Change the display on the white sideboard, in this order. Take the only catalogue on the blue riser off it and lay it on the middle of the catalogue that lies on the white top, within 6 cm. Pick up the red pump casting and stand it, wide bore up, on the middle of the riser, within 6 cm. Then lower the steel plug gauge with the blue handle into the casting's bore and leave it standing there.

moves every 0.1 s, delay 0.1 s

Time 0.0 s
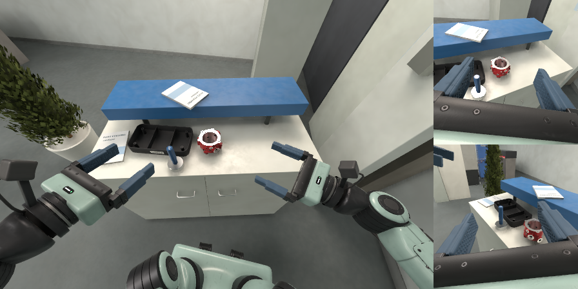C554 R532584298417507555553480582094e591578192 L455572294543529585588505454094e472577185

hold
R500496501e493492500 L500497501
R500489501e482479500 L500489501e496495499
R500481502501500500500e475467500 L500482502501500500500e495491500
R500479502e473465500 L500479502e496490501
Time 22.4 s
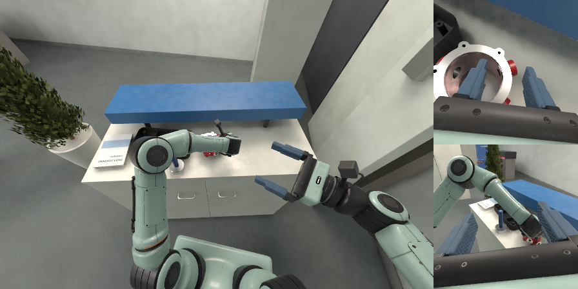C554 R532584298417507555553480582094e578572192 L502657379476564573595500531056e459583304

L500511500
hold
hold
L500501500500500500460
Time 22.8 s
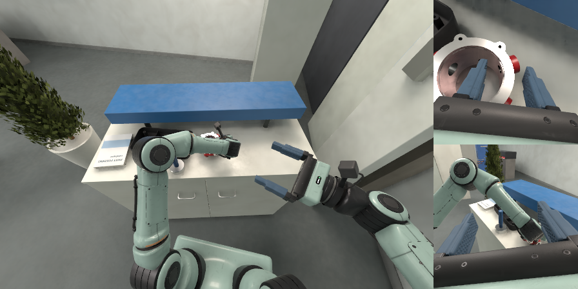C554 R532584298417507555553480582094e578572191 L502661379476564573595500531056e460585305

L500500500500500500460
L500500500500500500460
L500501500500500500476
hold
L500495501
L500489501
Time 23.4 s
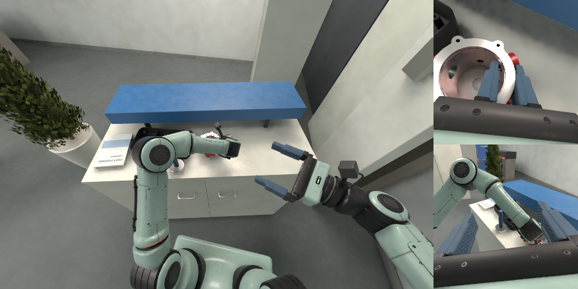C553 R532584298417507555553480582094e578572192 L502660379477564573595500531024e460585305

L500483501
L500479501
L500482500
hold
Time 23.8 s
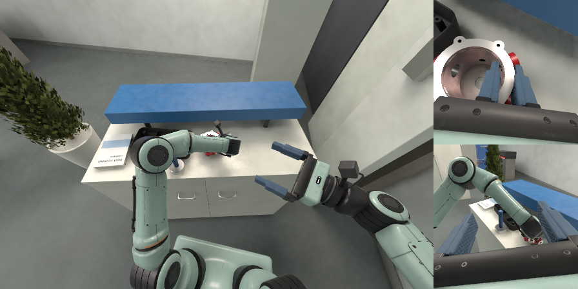C554 R532584298417507555553480582094e578572191 L502657379477565572595499531022e459584304

L500492497500500502500
L501494498
L501494498500500503500
hold
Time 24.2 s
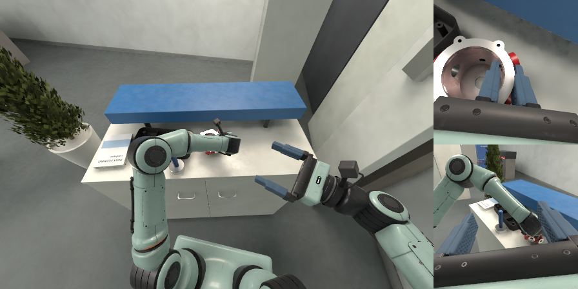C554 R532584298417507555553480582094e578572191 L502655379477564573595499531022e458582302

L500497499
hold
L500492499
L500483500500502502500
L501467500500505502500
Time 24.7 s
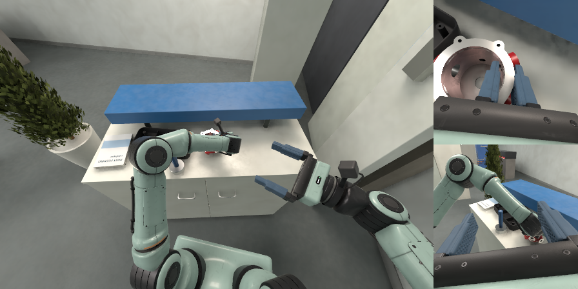C554 R532584298417507555553480582094e578572191 L502654379476564573595500531022e459582302

L501451501500508501500
L500438502500510501500
L500431502500511501500
L501427503500512502500
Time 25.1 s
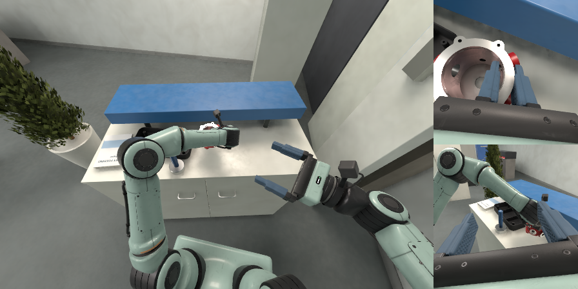C554 R532584298417507555553480582094e578572191 L503638380483565574598500522022e453575295

L501427504501512502500
L499429512501514502500
L497436524501517501500
L494449540501520501500
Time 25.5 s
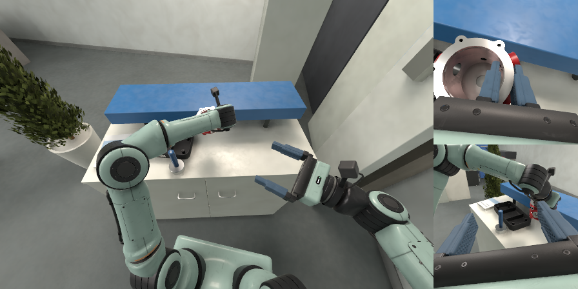C554 R532584298417507555553480582094e578572191 L503617382493565576600500509021e450572289

L492467554501521501500e494522527
L490484563501521502500e498534539
L489496567501520502500e505543546
L489505564501518501500e514547545
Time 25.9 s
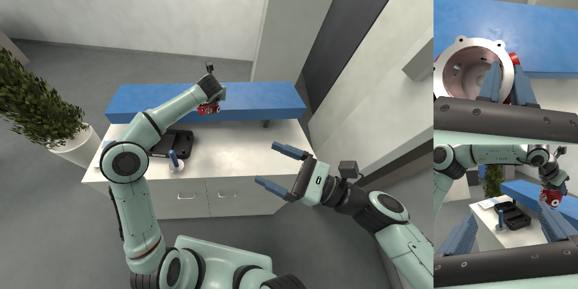C554 R532584298417507555553480582094e578572191 L501605398511565575599500485021e448577296

L492511556502514501500e523548541
L495516546502510501500e531546534
L499518532502506502500e529536523
L501517521e522524514
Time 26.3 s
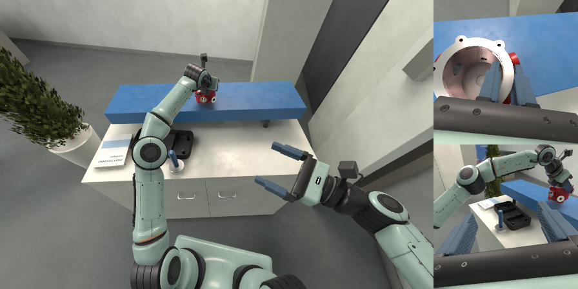C554 R532585298417507555553480582094e578572191 L498609419525565572594500467021e455594311

L502514512e512513507
L501509507e506507503
L501506503e501504501
L500507503501500498537e498503501
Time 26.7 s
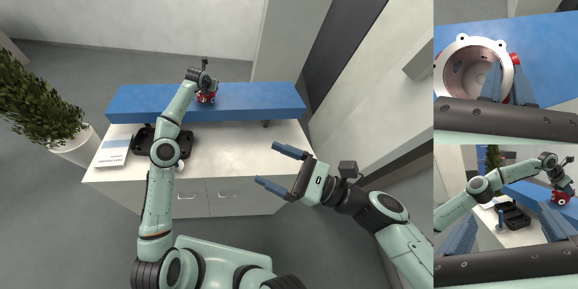C554 R532584298417507555553480582094e578572191 L498614425526565571594501465019e461601315

Le497502500
hold
hold
L501499499
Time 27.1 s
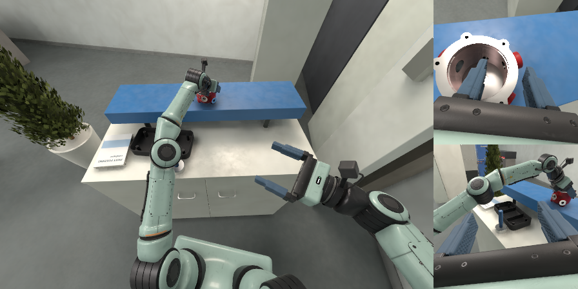C554 R532584298417507555553480582094e579572191 L498615425527564572594500465056e461601315

L500493497
L498484493
L496474488
L495468484
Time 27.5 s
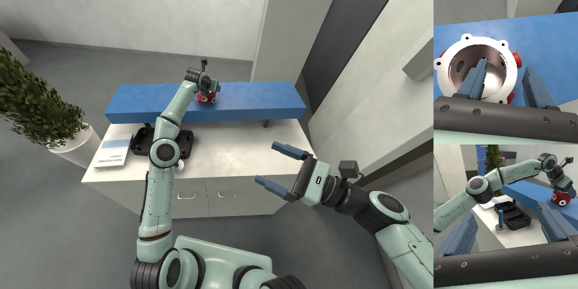C554 R532584298417507555553480582094e578572191 L498613425527564572594500465056e460600315

L495471485
L496479488
L497489493
L499496497
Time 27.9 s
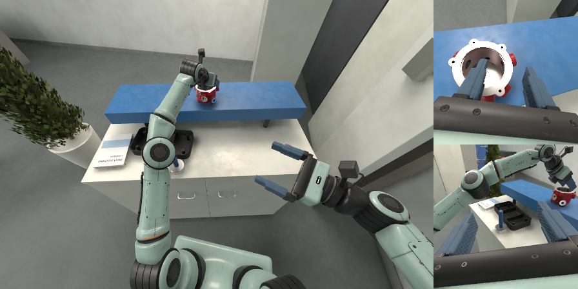C553 R532584298417507555553480582094e578572192 L496603420527564572594500465056e458595312

hold
hold
hold
L498499496501502499500
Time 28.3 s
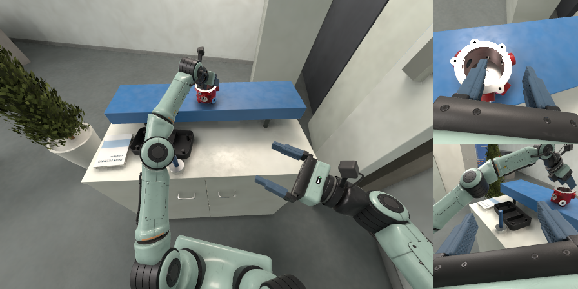C554 R532584298417507555553480582094e578572192 L496602419527564572594500465056e458594311

L495499490503505497503
L491499480506510494500
L489500471508513491503
L487501463509516489500
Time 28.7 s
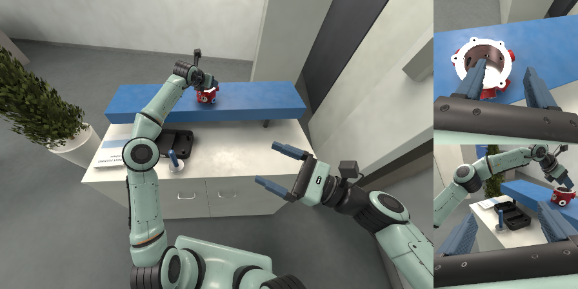C554 R532584298417507555553480582094e578572191 L494602415535560573591498458062e448591308

L487501459510517489503
L486502456510518488500
L484503454511518488500
L481505451511518488500e431534472
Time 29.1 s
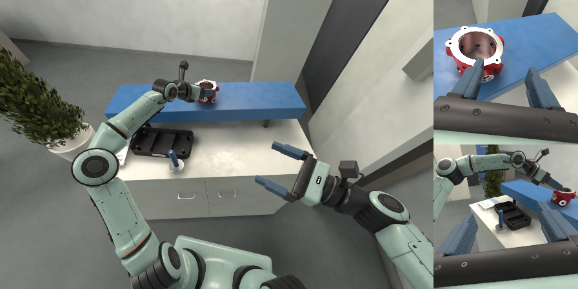C554 R532584298417507555553480582094e578572192 L490603401555546570580492441065e425587297

L478507448512518489504e430550474
L474509445512517489500
L471512443512516490500
L470516442511513491500
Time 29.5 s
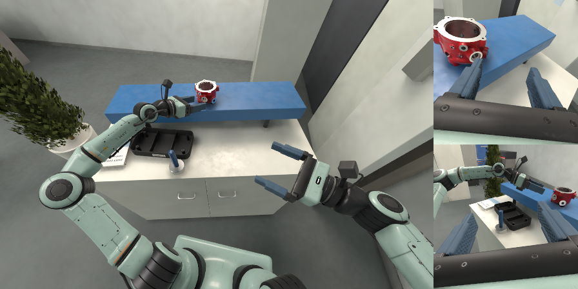C554 R532585298417507555553480582094e578572191 L482607384573529562566492425069e402601287

L469520442511510493500
L468525444509508496500
L466531448507506498500e473557452
L465535452
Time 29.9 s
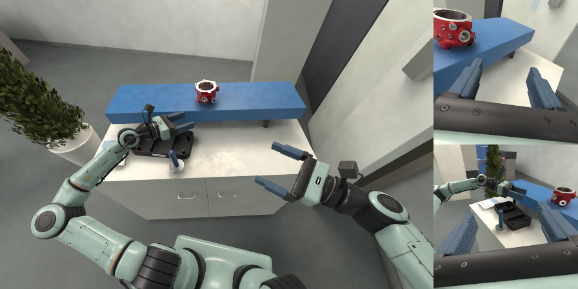C553 R532585298417507555553480582094e578572192 L471614364582516555557496418069e386623274

L464539455502501501500
L462542458500499502500
L461544462499498504500
L462545466498497505500
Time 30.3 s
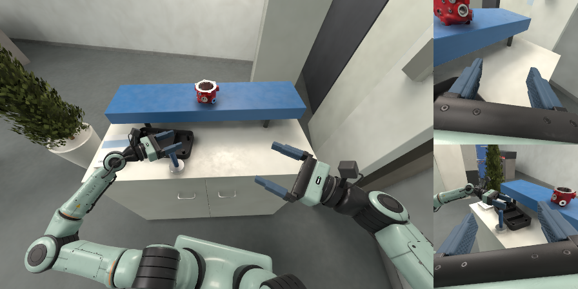C554 R532585298417507555553480582094e578572192 L459627349582516555556499417069e379639255

L464543471497497506500
L471536477496497505500
L479527484497497504500
L488516491
